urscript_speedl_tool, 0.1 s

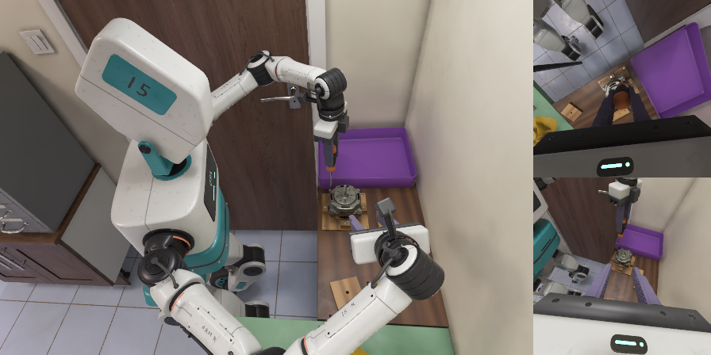R 125 646 408, -7 63 77, 100 0 8, 50. L 83 738 692, 1 100 0, 46 0 89, 31. Base. Camera 970, -11 75 65, 99 15 0

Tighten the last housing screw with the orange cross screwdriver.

speedl(in_tool([0.000, 0.000, 0.000, 0.00, 0.00, 0.00]), a=5) # right
rq_move(156) # right
speedl(in_tool([0.000, 0.000, 0.000, 0.00, 0.00, 0.00]), a=5) # left
rq_move(255) # left
set_base([0.000, 0.000, 0.00])
